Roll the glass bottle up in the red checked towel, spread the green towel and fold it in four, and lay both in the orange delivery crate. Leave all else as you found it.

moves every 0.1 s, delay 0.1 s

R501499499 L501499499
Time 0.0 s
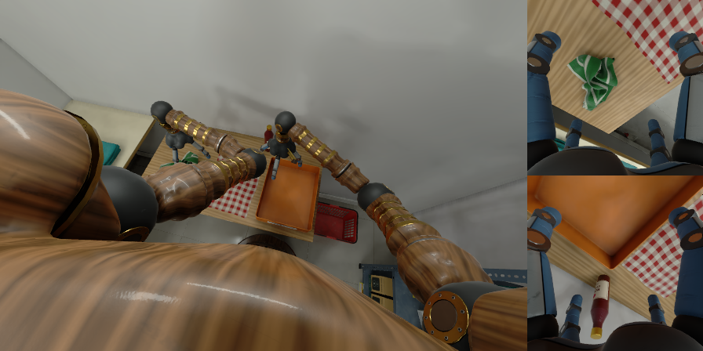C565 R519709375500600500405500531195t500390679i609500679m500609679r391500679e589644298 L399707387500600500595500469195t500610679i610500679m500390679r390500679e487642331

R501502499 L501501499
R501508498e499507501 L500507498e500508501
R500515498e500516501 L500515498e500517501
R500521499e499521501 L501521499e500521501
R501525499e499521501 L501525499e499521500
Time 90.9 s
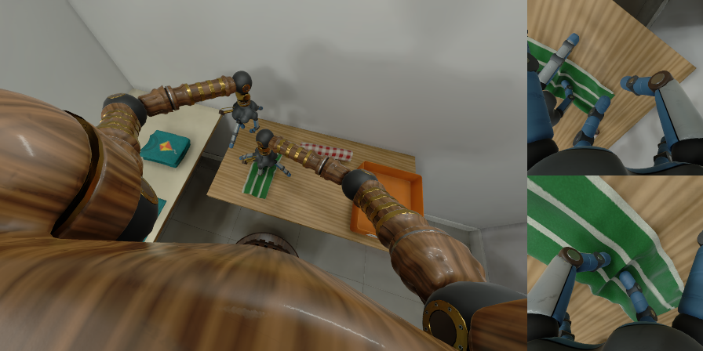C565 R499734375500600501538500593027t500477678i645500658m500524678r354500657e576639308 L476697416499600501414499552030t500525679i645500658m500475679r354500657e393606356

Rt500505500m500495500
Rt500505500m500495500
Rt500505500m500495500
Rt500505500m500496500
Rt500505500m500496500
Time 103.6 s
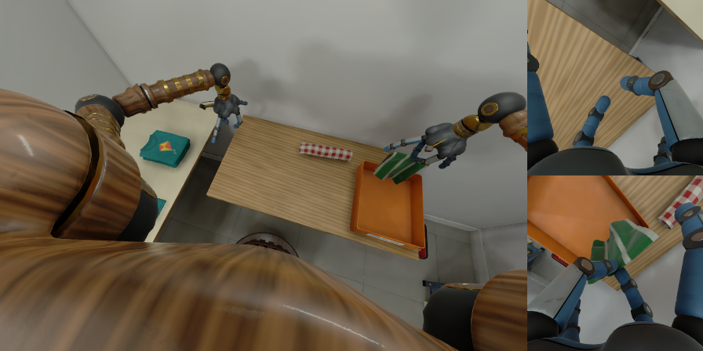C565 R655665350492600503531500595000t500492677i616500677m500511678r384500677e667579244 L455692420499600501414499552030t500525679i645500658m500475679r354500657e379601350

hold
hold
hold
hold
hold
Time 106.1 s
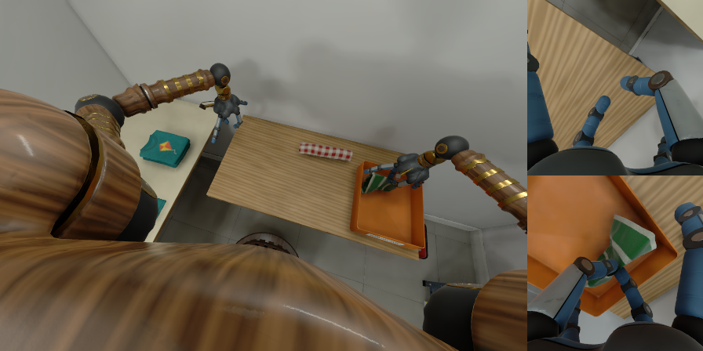C565 R648702339491600503531500595000t500492677i616500677m500511678r384500677e662599239 L455692420499600501414499552030t500525679i645500658m500475679r354500657e379601350

R483521470
R483521470
R484521470500500500500
R486520471
R487520471e495508482
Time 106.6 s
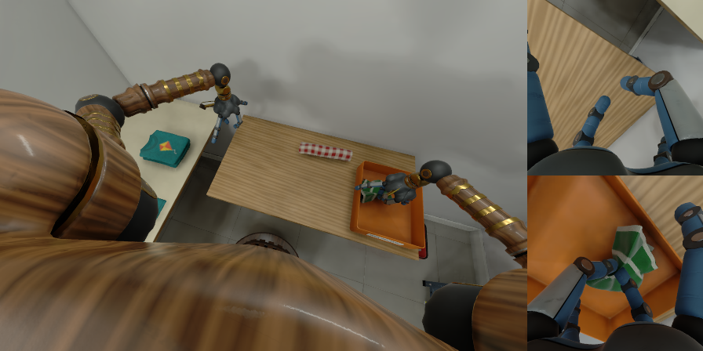C565 R640714323492600503531499595000t500492677i616500677m500511678r384500677e660606225 L455692420499600501414499552030t500525679i645500658m500475679r354500657e379602351

R488519471e495507483
R489519472e494508483
R489518474e494508484
R491516475
R492513478
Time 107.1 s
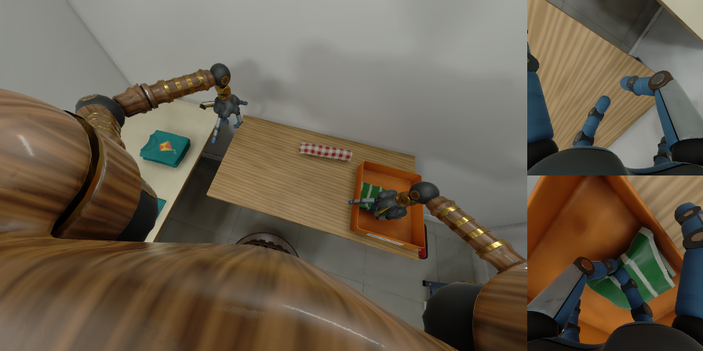C565 R633725308492600503531499595000t500492677i616500677m500511678r384500677e656610214 L455692420499600501414499552030t500525679i645500658m500475679r354500657e379602351

R493510482
R496507487
R498505491
hold
hold
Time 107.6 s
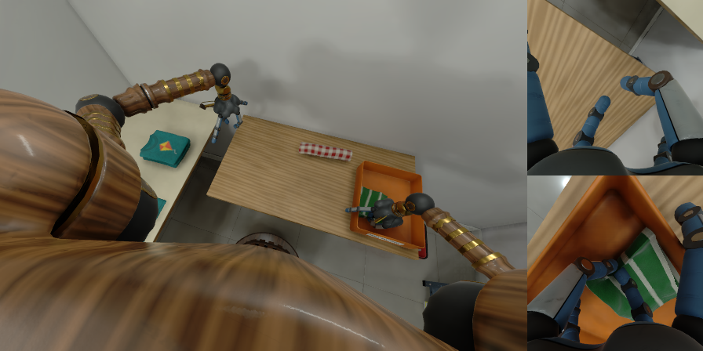C565 R631730301491600503531500595000t500492677i616500677m500511678r384500677e654612207 L455692420499600501414499552030t500525679i645500658m500475679r354500657e379602351

R499499499
R499499499
Rm500467476
Rt500514490i508500497m500476484r492500496
Rt500498497i520500489m500496495r483500491
Rt500487501i523500486m500510501r473500483
Rt500486502i518500488m500513502r477500484
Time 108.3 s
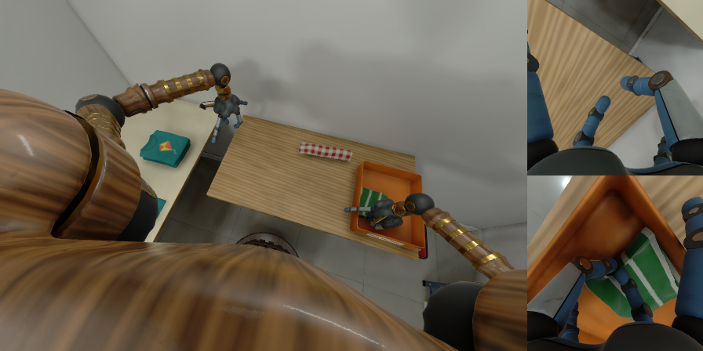C565 R631730301491600503531500595000t500490677i628500671m500510676r374500672e654612207 L455692420499600501414499552030t500525679i645500658m500475679r354500657e379602351

Rt500486503i514500489m499514503
Rt500495501m500507502r493500494
hold
Rm500499500
R500495499t500501500m500499500
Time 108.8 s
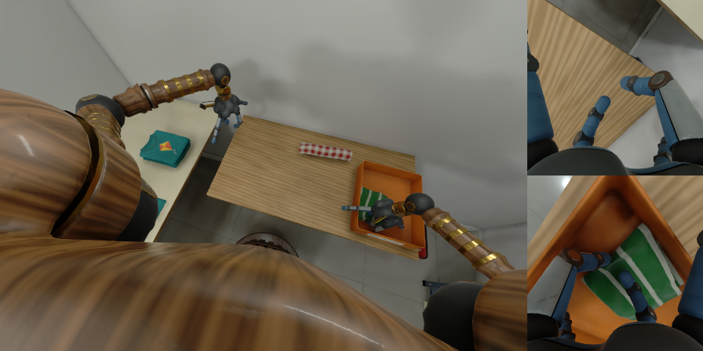C565 R631730301491600503531500595027t500477679i645500658m500523679r354500658e654612207 L455692420499600501414499552030t500525679i645500658m500475679r354500657e379602351

R500489500
R500480500
R501474500
R501471502
R502470504e509483504
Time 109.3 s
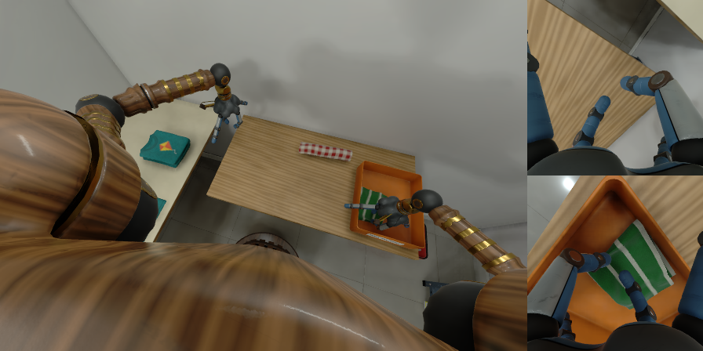C565 R631720302492600503531499595025t500478679i646500658m500522679r354500658e655608206 L455692420499600501414499552030t500525679i645500658m500475679r354500657e379602351

R503469509
R505469515
R506469519
R506469521
R506470520
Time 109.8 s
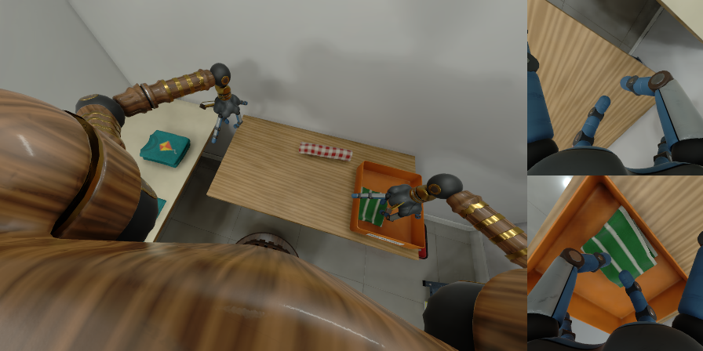C565 R634703309492600503531500595025t500478679i646500658m500522679r354500658e660600209 L455692420499600501414499552030t500525679i645500658m500475679r354500657e379602351

R505472518
R504479513e506489515
R502487508e504492511
R501493504
hold
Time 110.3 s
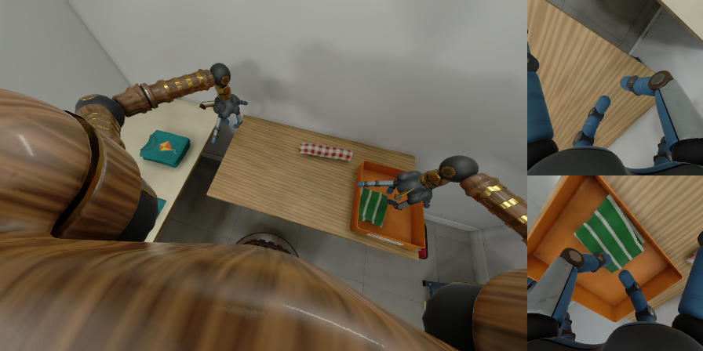C565 R637692317491600503531500595025t500478679i646500658m500522679r354500658e663594216 L455692420499600501414499552030t500525679i645500658m500475679r354500657e379602351

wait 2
Rt500496502i498500502m500504502r501500502
Rt500475507i490500508m500525507r510500508
Rt500451509i477500516m500557508r523500516
Rt500432502i469500518m500573501r530500518
Rt500444496i473500514m500566493
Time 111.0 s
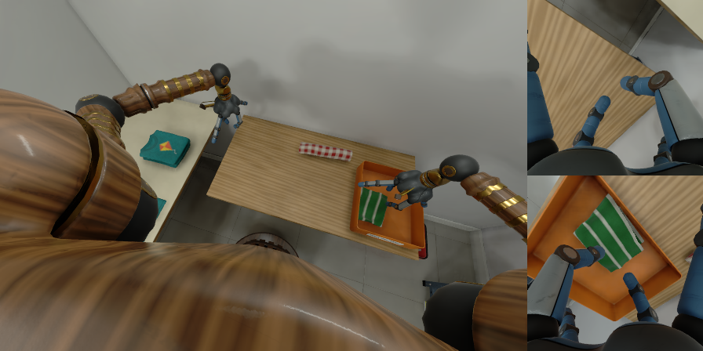C565 R637692317491600503531500595070t500455686i637500665m500544686r366500667e664593216 L455692420499600501414499552030t500525679i645500658m500475679r354500657e379602351

Rt500459492
Rt500477493r506500501
Rr504500501
hold
Rt500499499
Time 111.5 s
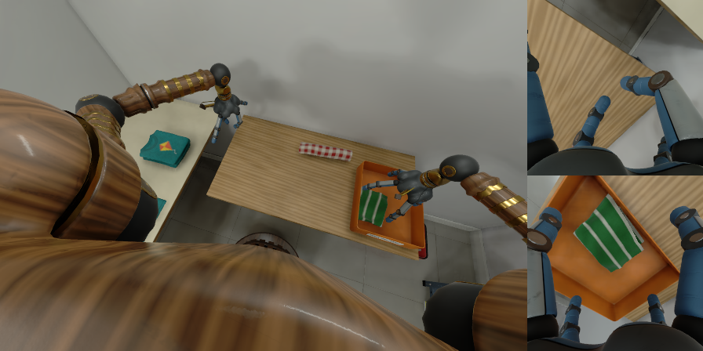C565 R637692317491600503531500595195t500390679i611500678m500609679r389500678e664593216 L455692420499600501414499552030t500525679i645500658m500475679r354500657e379602351

R498500502500499500500t500512500i494500500m500495500r506500500
R494501509500497500500t500514500i488500500m500489500r512500500
R487503519500494499500t500512500i488500500m500489500r512500500
R481506529500491498500t500508500i488500500m500489500r512500500
R476507537500488498500t500505500i488500500m500489499r512500500
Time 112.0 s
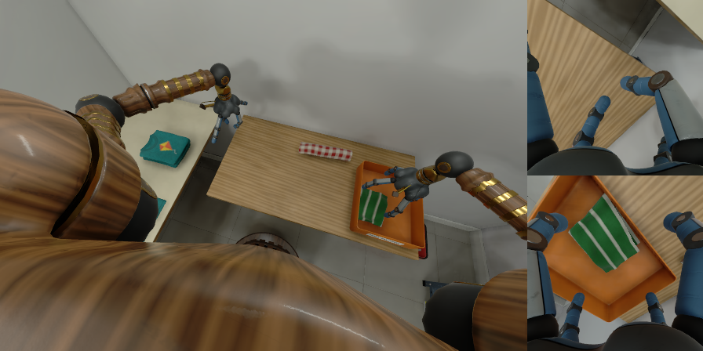C565 R634693322492600503526500596179t500401679i600500679m500600679r400500679e664594223 L455692420499600501414499552030t500525679i645500658m500475679r354500657e379602351

R474507541501487499500t500505500i488500500m500489500r512500500e496505553
R473507541501487499500t500505500i488500500m500489500r512500500e494503554
R473507541501487498500t500507500i488500500m500488500r512500500 L499499498
R473507541501487498500t500508500i488500500m500488500r512500500
R474507541501487498500t500508500i488500500m500489500r512500500
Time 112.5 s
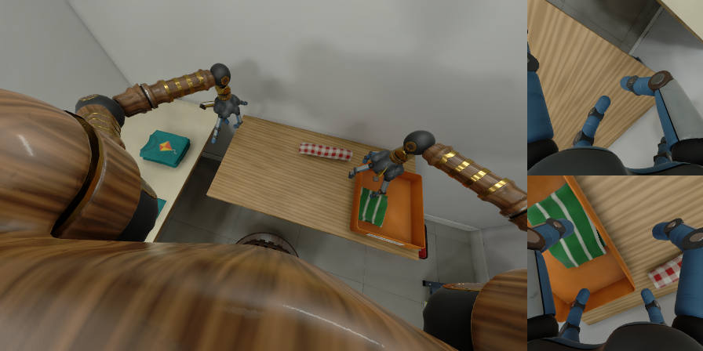C565 R621697345494600501502499600154t500410679i582500679m500584679r417500679e661597250 L455692420499600501414499552030t500525679i645500658m500475679r354500657e379602350

R474508541501487499500t500509500i489500500m500488500r512500500
R474508541501487499500t500509500i495500500m500495500r505500500e479503550
R474507541501487498500t500509500i495500500m500495500r505500500e477500550
R474507541501487498500t500509500m500497500e474501547
R474507540501486498500t500503500i498500500m500498500r502500500e470503546
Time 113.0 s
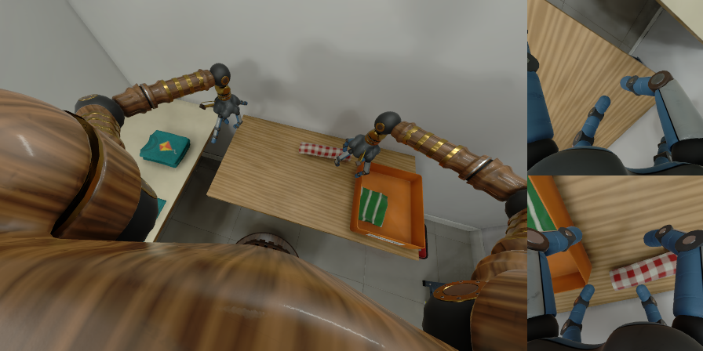C565 R606702368496600499476500597127t500424679i570500679m500571679r431500679e651599278 L455692420499600501414499552030t500525679i645500658m500475679r354500657e379601350

R474507541502486498500t500505500i489500499m500488499r511500499e468503544
R475507540502487499500t500502500i499500500m500498500r501500500e466503542
R476507538501488499500t500504500i496500500m500496500r503500500e464503539
R481505531501490499500t500503500i505500500m500504500r495500500e468503532
R487504521501493499500e476502522
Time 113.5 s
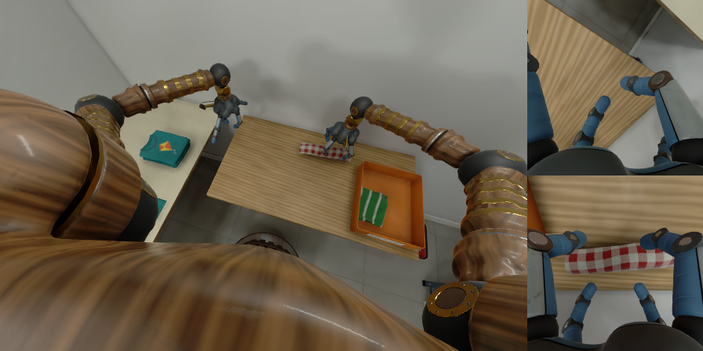C565 R592707392499600499452500588114t500431679i564500679m500564679r436500679e634600302 L455692420499600501414499552030t500525679i645500658m500475679r354500657e379601350

R493501511r497500500
R498499502501499500500
R501499498
R501500498501500500500
hold
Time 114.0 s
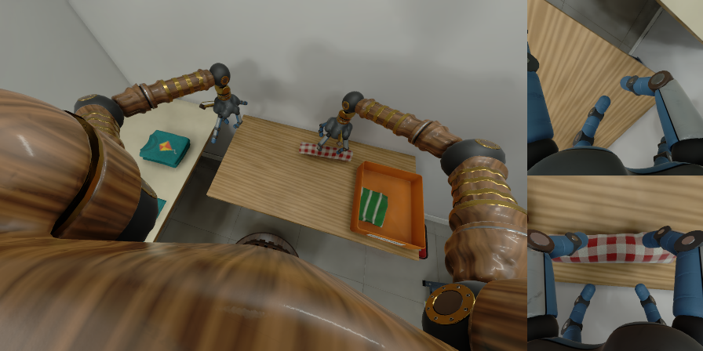C565 R589708398500600499446500584114t500433679i567500678m500567679r433500679e628600308 L455692419499600501414499551030t500525679i645500658m500475679r354500657e379601350

R501503499
R501509499
R501518499
R501527499
R501531499501501500500
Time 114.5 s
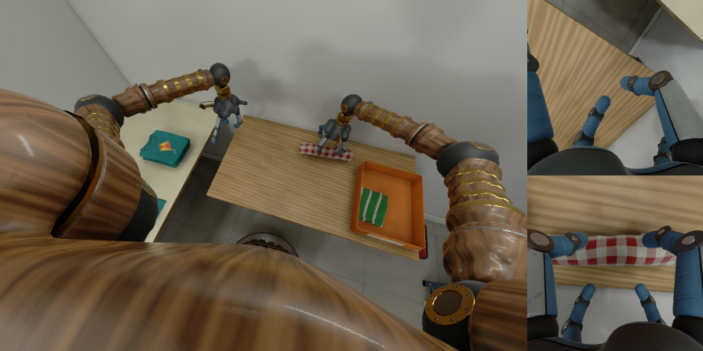C565 R589712398500600500446500584114t500433679i567500678m500567679r433500679e626603308 L455692419499600501414499552030t500525679i645500658m500475679r354500657e379601350

R501531499e483515504
R501527499
R501524499
R501519498
R500512498
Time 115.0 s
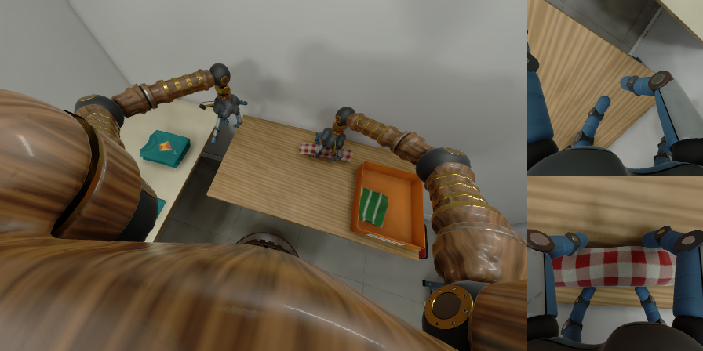C565 R589729399500600500447500585114t500433679i567500678m500567679r433500679e618612309 L455692419499600501414499552030t500525679i645500658m500475679r354500657e379601350

R500506499
hold
hold
R501499498t500503500i497500500m500497500r503500500
Rt500509500i492500500m500492500r508500500
Rt500512500i488500500m500488500r512500500
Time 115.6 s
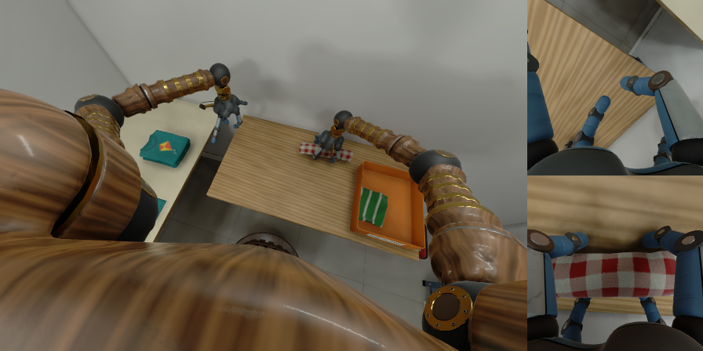C565 R589733399500600500447500585114t500433679i567500678m500567679r433500679e616614309 L455692419499600501414499552030t500525679i645500658m500475679r354500657e379601350

Rt500512500i488500500m500488500r512500500
Rt500512500i488500500m500488500r512500500
Rt500511500i488500500m500488500r512500500
Rt500506500i496500500m500495500r505500500
Rt500505499i495500500m500495500r506499500
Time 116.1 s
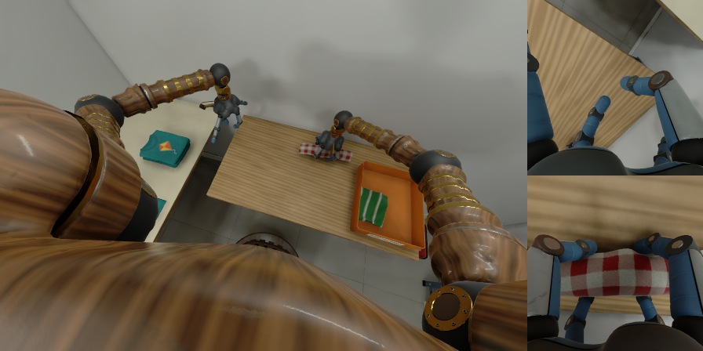C565 R589733399500600500447500585082t500450679i551500679m500551679r448501679e616614309 L455692419499600501414499552030t500525679i645500658m500475679r354500657e379601350

Rt500506498i493501498m501492498r508498498
Rt500515495i481501494m501480493r520498493
Rt500523492i471501489m501469488r531498488
Rt500521492i473502490m502472489r529497489
Rt500516494i481504493m504480493r522494492
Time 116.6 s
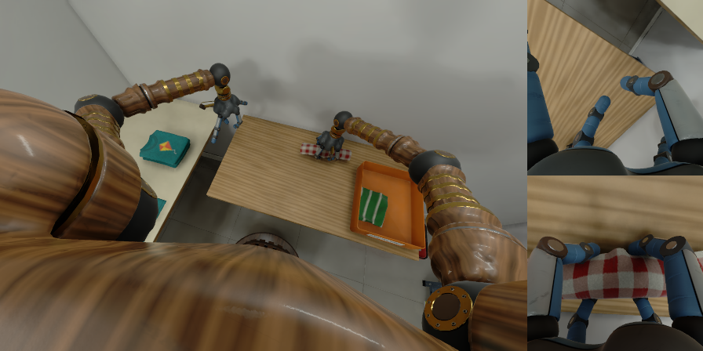C565 R589734398500600500447500585067t500456678i543495677m495543677r455507677e616614309 L455692419499600501414499552030t500525679i645500658m500475679r354500657e379601349

Rt500509497i492506498m506491498r511492497
Rt500507498i495507499m506494499r508491498
Rt500505499i497507500m506495500r507491499
Rt500505499i498507500m506496499r506491499
R501496499t500504499i499507500m506497499r505492499
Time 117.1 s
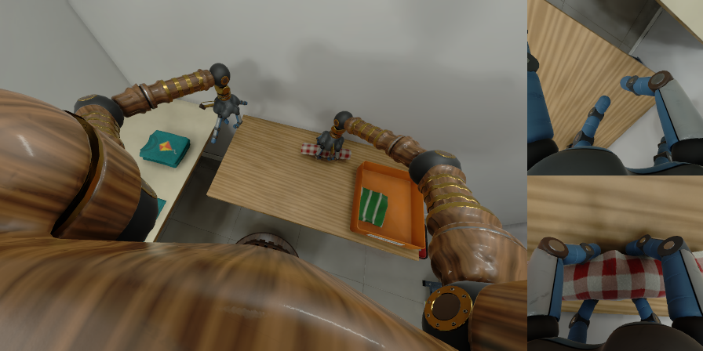C565 R589734398500600500447499585068t500456679i542494677m494543678r454508678e616614309 L455692419499600501414499552030t500525679i645500658m500475679r354500657e379601349

R501494498t500504499i499506500m506497499r504492499
Rt500504499i499505500m505498500r504493499
R501496498t500503499i499505500m505498500r504493499
Rt500502499i501504500m504500500r502494499
hold
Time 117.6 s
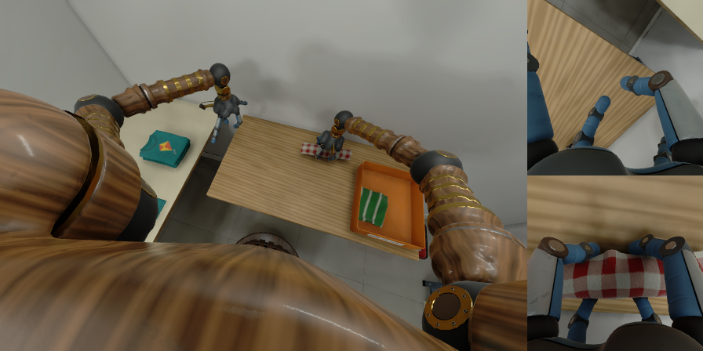C565 R589733398500600501447499585072t500454679i546496679m496546679r452506679e617614308 L455692419499600501414499552030t500525679i645500658m500475679r354500657e379601349

Rr503494499
Rt500505499i496503499m503495499r507495499
R501495498t500508498i491503498m503491498r511495498
R501491498t500509497i490503497m503489497r513495497
R500486498i491503498m503491498r511495497
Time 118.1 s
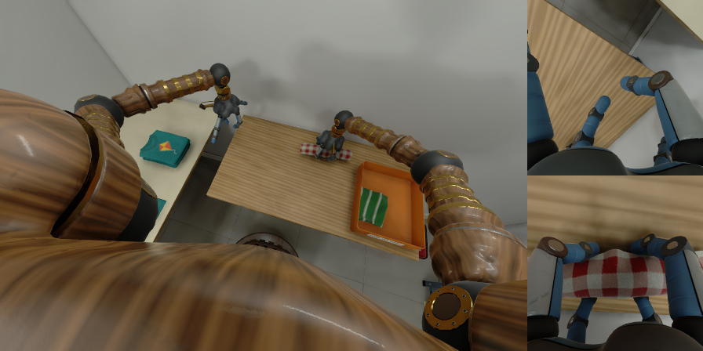C565 R589732398500600500447500585074t500453680i547497679m497547679r451505680e617614308 L455692419499600501414499552030t500525679i645500658m500475679r354500657e379601349

R499483498t500506498i495503498m503494498r508495497
R499481498t500503499i499503500m503498499r504495498e502491506
R500485499t500504499r505495498e500492505
R501491499t500505499i496503499m503496499r507495498e497498505
Rt500508498i493503498m503492498r511495497e496500504
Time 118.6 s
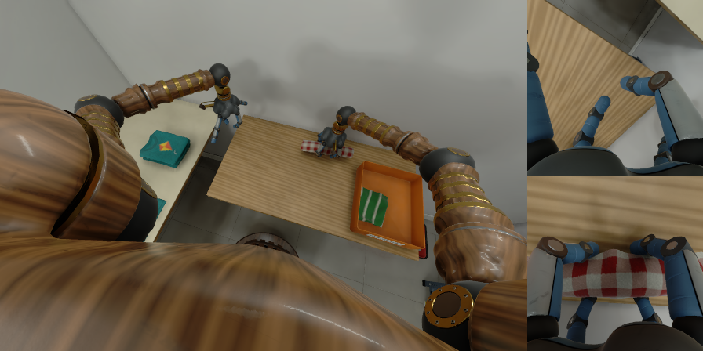C565 R589726398500600501447499585075t500453680i547497679m497547679r450505680e621610308 L455692419499600501414499552030t500525679i645500658m500475679r354500657e379601349

hold
Rr510495498
Rt500506498i496503499m503495499r508495498
R500496498500500499500t500505498i497503499m503496499r507495498
R500494499
R500489499i496503499
